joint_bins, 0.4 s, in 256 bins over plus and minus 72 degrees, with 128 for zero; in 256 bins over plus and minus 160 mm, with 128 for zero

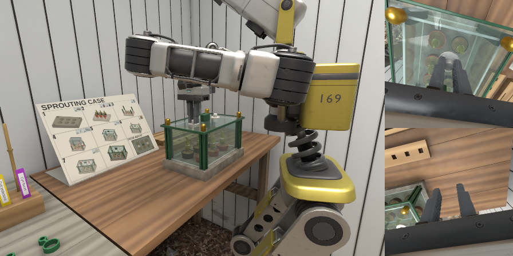R joints 103 84 -79 105 -82 113 43, 349 -432 1063, 0 0 -100, -34 -94 0, 27. L joints 100 7 -89 104 -80 90 -12, 327 -50 990, 0 0 -100, 94 -33 0, 14. Torso joints 388. Base. Camera 86 687 1156, 31 -92 -25, -95 -31 -2

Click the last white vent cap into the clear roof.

128 128 128 128 128 128 128 63 127 128 127 128 127 127 128 19 128 128 128 128
